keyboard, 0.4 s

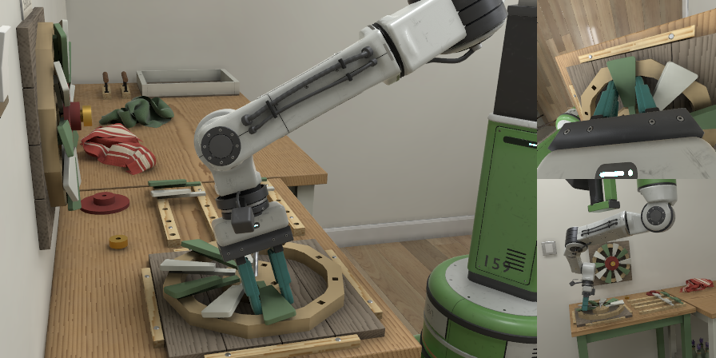R 14 437 751, 29 94 -18, -94 24 -24, 32. Base. Camera 483, 1 33 94, 100 -2 0

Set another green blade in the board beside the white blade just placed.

> z15
